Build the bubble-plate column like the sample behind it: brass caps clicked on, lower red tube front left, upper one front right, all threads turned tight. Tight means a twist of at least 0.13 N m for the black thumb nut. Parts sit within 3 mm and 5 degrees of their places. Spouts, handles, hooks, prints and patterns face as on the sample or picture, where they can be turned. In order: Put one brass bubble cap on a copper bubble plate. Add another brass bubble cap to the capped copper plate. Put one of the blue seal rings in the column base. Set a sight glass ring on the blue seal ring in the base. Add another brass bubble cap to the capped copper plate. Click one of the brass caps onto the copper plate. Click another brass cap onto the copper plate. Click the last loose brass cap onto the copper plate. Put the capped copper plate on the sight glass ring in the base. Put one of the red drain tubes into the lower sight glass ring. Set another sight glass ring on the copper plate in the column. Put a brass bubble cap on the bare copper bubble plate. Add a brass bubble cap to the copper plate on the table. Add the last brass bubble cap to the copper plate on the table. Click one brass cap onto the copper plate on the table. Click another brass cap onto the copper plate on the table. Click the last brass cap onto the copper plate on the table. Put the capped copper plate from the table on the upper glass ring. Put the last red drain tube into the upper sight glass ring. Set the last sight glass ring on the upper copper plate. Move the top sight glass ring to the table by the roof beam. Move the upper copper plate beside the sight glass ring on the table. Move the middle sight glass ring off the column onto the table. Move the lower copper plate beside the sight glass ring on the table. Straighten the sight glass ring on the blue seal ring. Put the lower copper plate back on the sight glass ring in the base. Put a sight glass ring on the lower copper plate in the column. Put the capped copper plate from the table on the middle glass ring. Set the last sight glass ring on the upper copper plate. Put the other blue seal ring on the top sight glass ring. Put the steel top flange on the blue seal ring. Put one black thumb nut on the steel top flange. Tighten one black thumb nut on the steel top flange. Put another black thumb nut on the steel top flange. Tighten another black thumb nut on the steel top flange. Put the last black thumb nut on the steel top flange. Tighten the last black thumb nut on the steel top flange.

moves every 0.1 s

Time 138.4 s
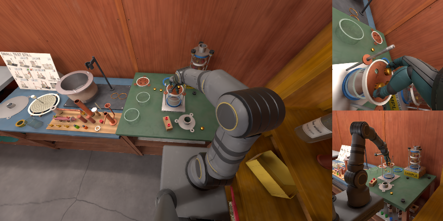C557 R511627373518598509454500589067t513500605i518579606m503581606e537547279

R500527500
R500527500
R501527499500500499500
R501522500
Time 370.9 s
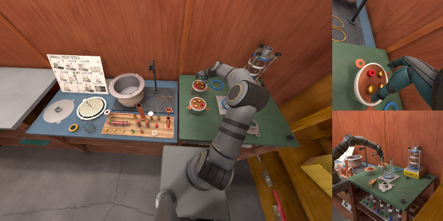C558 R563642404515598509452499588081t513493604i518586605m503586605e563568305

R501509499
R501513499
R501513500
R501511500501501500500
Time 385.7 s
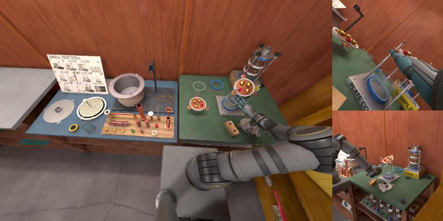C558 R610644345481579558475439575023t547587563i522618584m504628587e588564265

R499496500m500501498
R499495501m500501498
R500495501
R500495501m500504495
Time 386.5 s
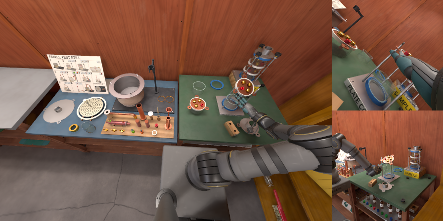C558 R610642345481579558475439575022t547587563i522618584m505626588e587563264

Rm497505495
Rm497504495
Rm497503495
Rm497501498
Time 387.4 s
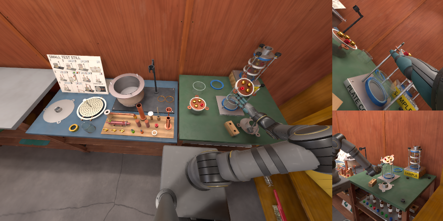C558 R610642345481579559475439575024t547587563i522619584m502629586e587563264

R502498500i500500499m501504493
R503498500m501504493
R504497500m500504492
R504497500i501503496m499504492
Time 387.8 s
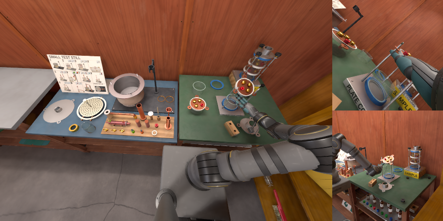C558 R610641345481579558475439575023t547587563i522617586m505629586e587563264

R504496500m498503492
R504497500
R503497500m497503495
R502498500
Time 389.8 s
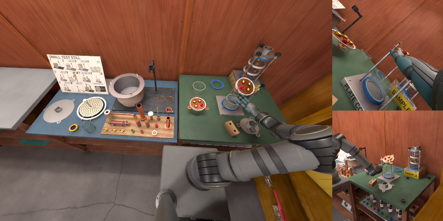C558 R612640344481579558475439575023t547587563i522618584m504628588e587563264

Rm499503497
hold
Rm499503496
R501501501m499503496
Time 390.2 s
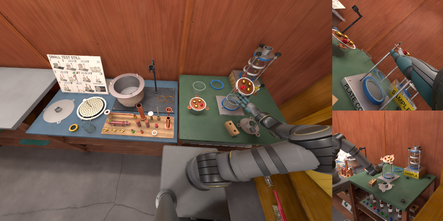C558 R612640344481579558475439575023t547587563i522618584m504628587e587563264

R501502501m499503496
R501503501i500502497m499503495
R500503500
R500503500
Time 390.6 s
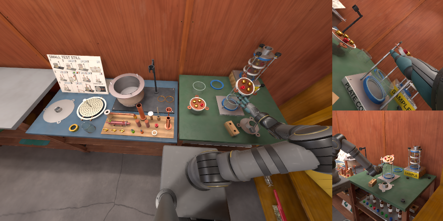C558 R612641345481579559475439575024t547587563i522618584m504629585e588564265

R500503500m498503496
R500503500m498504496
R500503500
R500503500m499501498
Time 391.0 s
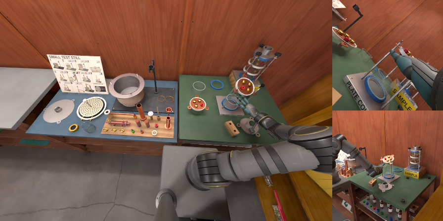C558 R612643344481579558475439575025t547587563i522618584m503632581e589565265

R500503500m500498502
R500503501
R500503501
Rm501500500
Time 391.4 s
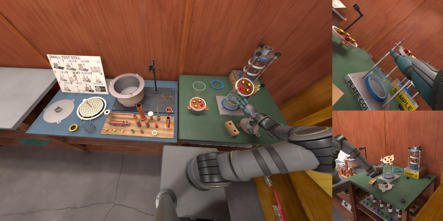C558 R612644345481579559475439575024t547587563i522618584m503630584e589565265

Rm501500500
Rm501500501
hold
Rm501499501
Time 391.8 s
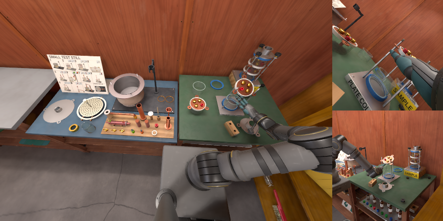C558 R612644345481579559475439575024t547587563i522618584m503630584e589566265

Rm501498501
Rm501499501
Rm500501498
Rm500502498
Rm500502497
Rm500503496
Rm500503497
R500500500m500502497
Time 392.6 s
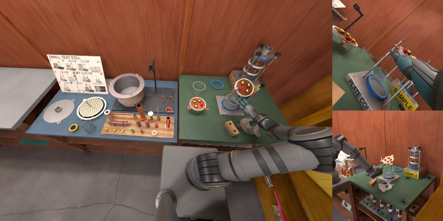C558 R612644345481579558475439575023t547587563i522618584m504628587e589566265

R500501500m500503497
R500502500m500503496
R500502500m500503497
R500502500m499502497
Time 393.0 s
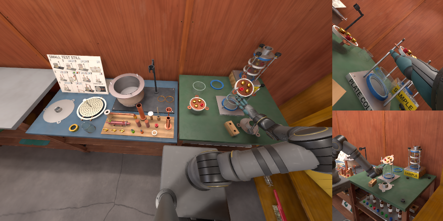C558 R612645344481579559475439575024t547587563i522619584m504629585e590566265

R500503500
R500503501m500500501
hold
R499501501m500498502
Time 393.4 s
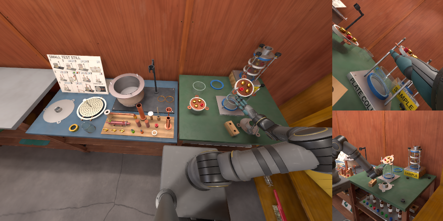C558 R612646345481579559475438575025t547587563i522619584m504631584e590567265

Ri500500499m500499501
Rm500499501
hold
Ri500503496
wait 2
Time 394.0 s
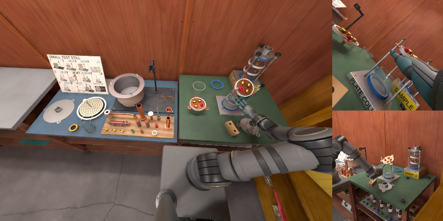C558 R612646345481579559475438575023t547587563i522618585m504629586e590567265

R502500493
R503500484
R505498474
R505494470
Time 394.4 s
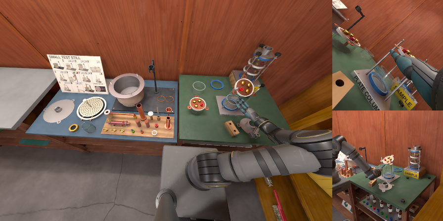C558 R613646340481579559475438575024t547587563i522618585m504629586e590566263

R505487472
R504481477
R502481485
R501486491
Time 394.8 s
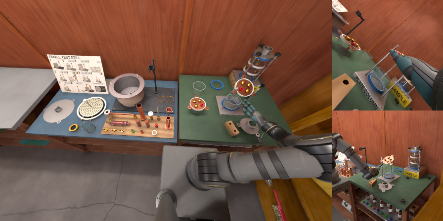C558 R614640331481579559475439575024t547587563i522618585m504629586e586562260

R501492496
hold
hold
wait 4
R500501501
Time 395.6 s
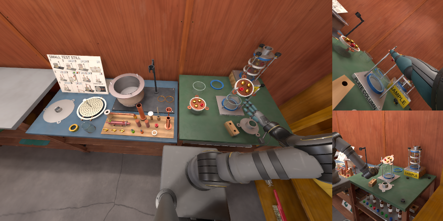C558 R614638330481579559475438575024t547587563i522618585m504629586e585561259

hold
hold
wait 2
Rt511493502m500499501
Rt524470513i498498501m500496502
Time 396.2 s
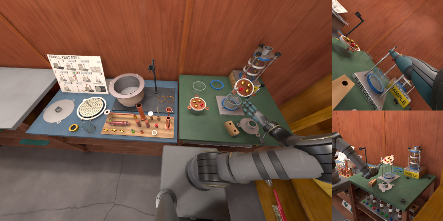C558 R614639330481579559475438575026t552584564i522618585m504628586e585561259

Rt520441527i497497502m500489505
Rt493418532i496494504m500485504
Rt454412519i498497501m500490501
Rt444433503i499498500
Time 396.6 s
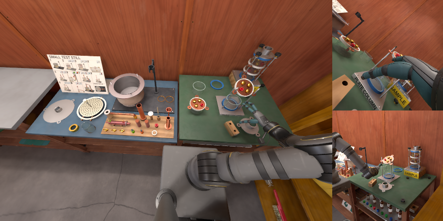C558 R614639330481579559475438575081t554508598i518611592m504614591e585561259

Rt459462492i500501497m500497499
Ri500500498m500497500
Rt494493494i500501497
Rt500497496i500500498
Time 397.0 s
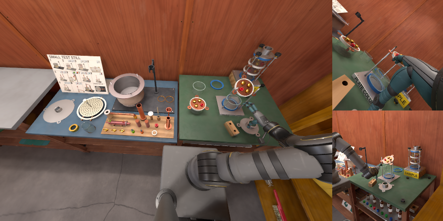C558 R614639330481579559475438575081t513470590i518610590m504611591e585561259

R500498501t499501500i500494505m500497503
R500492501t499507506i500488509m500492507
R500483501500500499500t499511509i500488509m500489509
R500470502498500496500t500510508i500486509m500488509
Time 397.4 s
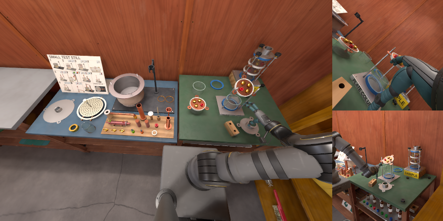C558 R615635330482579559475439575081t513477596i518599598m504602598e584560259

R500459505497500493500t500507505i500487508m500487508
R499452514496499489500t500504502i500488506m500487506
R498450524496498487500t500505502i500493503m500494503
R497454536496497485500t500506503i500496501m500495501
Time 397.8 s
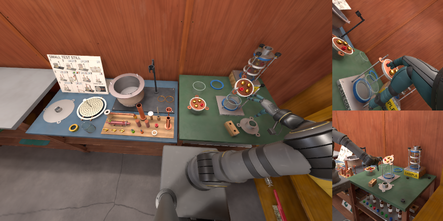C558 R615619335492584554466447578081t513484600i518587605m504590605e573552261

R497460544496497485500t500508503i500499500m500496500
R497470549497498486500t500507503
R497478549498500487500
R497487543498501489500
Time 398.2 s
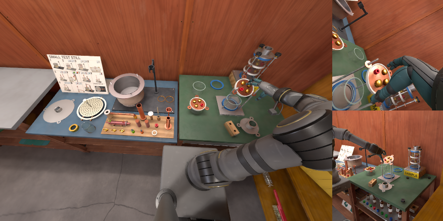C558 R614609351505586551456456579081t513491604i518586605m504586605e567550266

R497494536499502490500
R498500525499502493500t500503501i500498501m500499501
R499504516500502495500t500501500i500500501m500500501
R499504508500501497500
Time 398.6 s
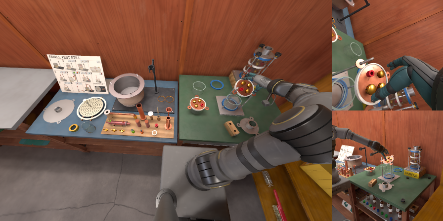C558 R614608360514586549455461580080t513493604i518585606m504586606e567550269

hold
hold
hold
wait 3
R501504502501500502500
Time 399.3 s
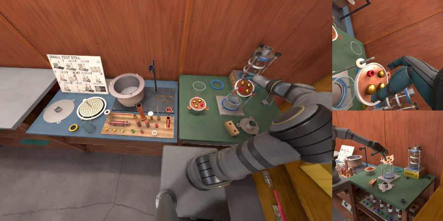C558 R614609360514586549454461580080t513493604i518584606m504586606e567550269

R502509504501500504500
R502512505502500505500e515507500
R502512505
R501510505
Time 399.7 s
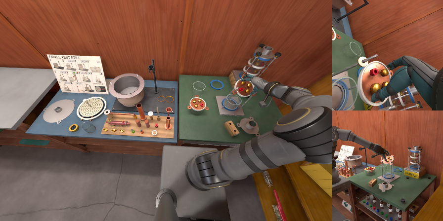C558 R614613362510585551456458579080t513493604i518584606m504586606e571552269

R500508504
R499505503
hold
R500500501
hold
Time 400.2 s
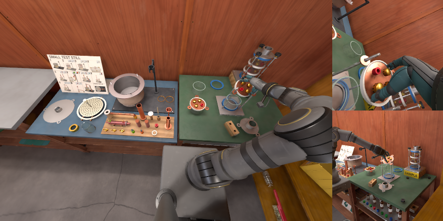C558 R614614363510585551456458579080t513493604i518584606m504586606e572553269

hold
R500501501t500505501i500501500m500498500
R500502502t500508501i500498500m500496500
R500503502
Rt500501500m500496499
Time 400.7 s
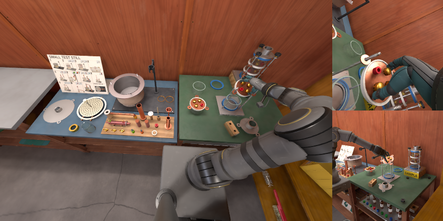C558 R614615363510585551456458579073t513497604i518582606m504583606e573553270

Ri500497499m500496499
R499501502m500495500
Ri500497499m500495500
Rt500503500i500500501m500499500
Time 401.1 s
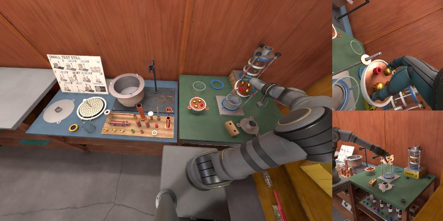C558 R614615363510585551456458579071t513495604i518579605m504578605e573553270

Rt500509501i500497501m500499500
Rt500516502i500492501m500497500
Rt501522501i500487500m500493500
Rt501522501
Rm500492500
hold
R500499501499499500500
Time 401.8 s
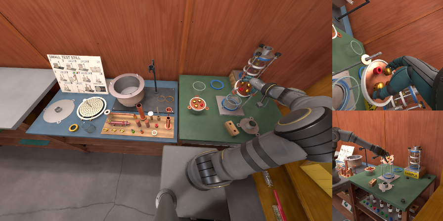C558 R614616363510585551456458579067t513498604i519577606m503578605e573553270

R500498501498499500500
R500497502497500500500
R500496502496500500500
R499495503495500499500i498490500
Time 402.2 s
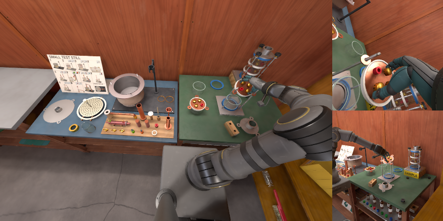C558 R614615363510587548455461580067t513497605i519577606m503578605e573553270

R499494503495500499500
R499493503494500498500
R500494503494501498500
R500494503494500498500m501494500
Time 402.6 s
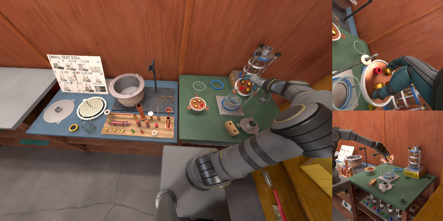C558 R614613364512590542455467583067t513497604i518577606m503578605e571553271

R500495503494501499500
R499495503494500499500
R499495503494500499500t500522500
R499495502494500499500
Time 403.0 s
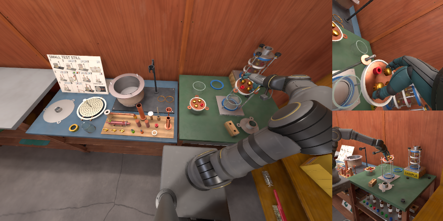C558 R614612364513593535454474585067t513498604i518577606m503578605e571552273

R500495502495500499500m501493499
R500496502495501499500t499522500
R500496502496500499500i498489500
R499497502497500499500i498489501
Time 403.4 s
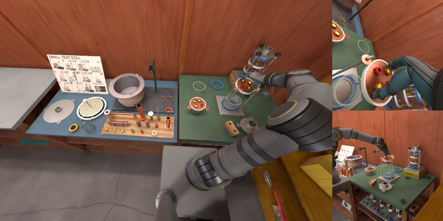C558 R614611365514594530454479586067t513498604i518577605m503578605e570553274

hold
hold
Ri499488500
hold
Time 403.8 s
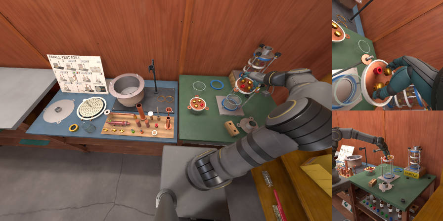C558 R614611365514595529453480586067t513498604i518577606m503578605e570553275

hold
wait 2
R500498501499500500500
R500497501497500500500
R500497502495500500500
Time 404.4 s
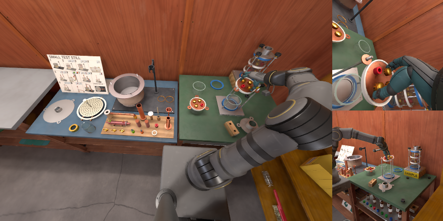C558 R614611365514595527453482587067t513498604i518577606m503578605e570553275

R500496502494500500500
R500496502493500500500
R500496501493501500500
R500496502492500500500
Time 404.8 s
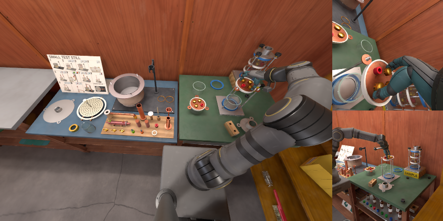C558 R614610365514597519454489588067t513498604i518577606m503578605e570554277

R500496501492500500500
R500496502493500500500
R500496501494500500500t500521501
R500497501494500500500
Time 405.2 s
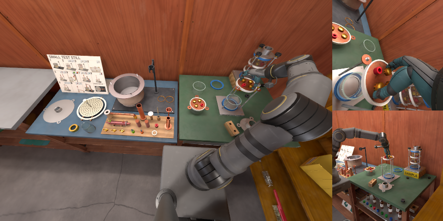C558 R614609365513599511454497589067t513498605i518577606m503579605e571555280

R500497501495500500500
R499497501i498488500
hold
hold
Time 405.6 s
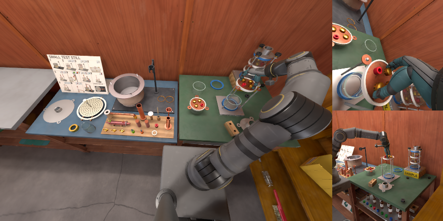C558 R614609365514599507454500589067t513498605i518577606m503579605e571556281

hold
hold
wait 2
Rm502492499
hold
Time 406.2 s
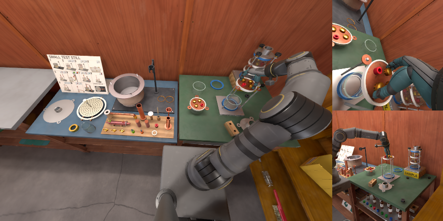C558 R614609365513599507454500589067t513498605i518577606m504579605e571556281

hold
hold
Rm501491500
hold
Rt500520500
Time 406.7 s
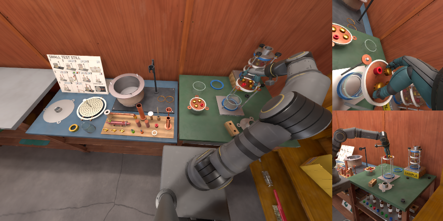C558 R614609365513599507454500589067t513498605i518577606m504579605e571556281

hold
R500501500
R500508500
R500515500
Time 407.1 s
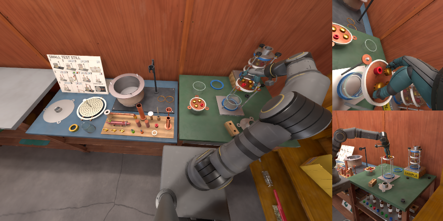C558 R614610365513599507454500589067t513498605i518577606m504579605e571556281

R500521500
R500523500t501520500
R500524500500500499500
R499524500
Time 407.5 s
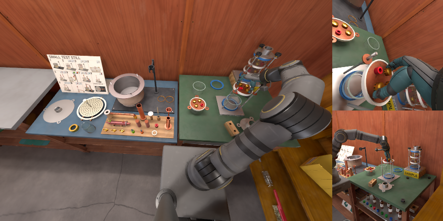C558 R614619365514599507454500589067t513498604i518577606m504579605e573557282

R499525500
R500525500
R500525500
R500524500500500499500
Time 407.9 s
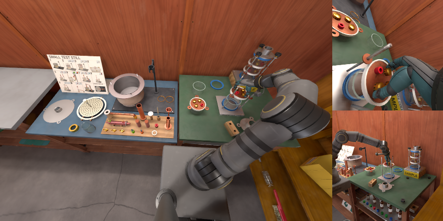C558 R614627365514599507454500589067t513498604i518577606m504579605e574558283

R499524500
R500523500
R499520500
R500517500
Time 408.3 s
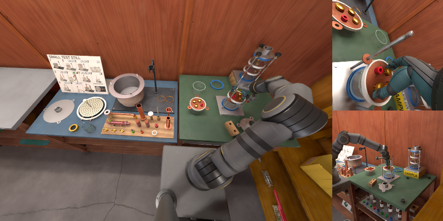C558 R614637365515599507453501589067t513498604i518577606m504579605e577560284

R500513500t500520500
R500509500
hold
R500500500
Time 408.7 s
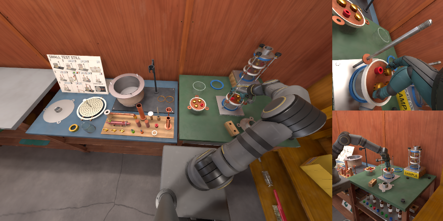C558 R614641365515599507454501589067t513498604i518577606m504579605e578561284

hold
hold
hold
hold
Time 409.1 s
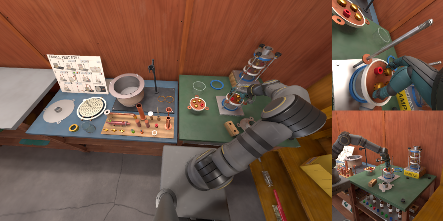C558 R614641365515599507453501589067t513498604i518577606m504579605e578561284

hold
R499499500501500498500
R498500499501500496500
R498502499501500496500t499520500
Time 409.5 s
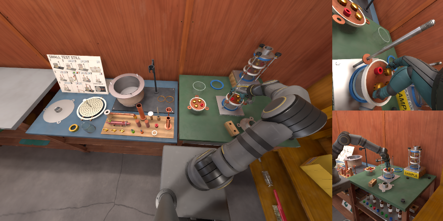C558 R614641365517598508453501588067t513498604i518577606m504579605e578561284

R499502500
R500502500t499520501
R500502500
hold
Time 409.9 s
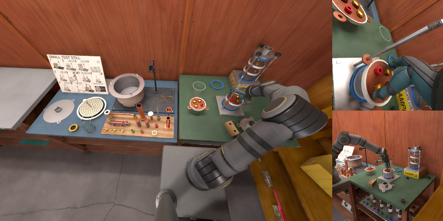C558 R614643365519598508454502589067t513498605i518577606m504579605e577561284

hold
Rt500520500
hold
hold
hold
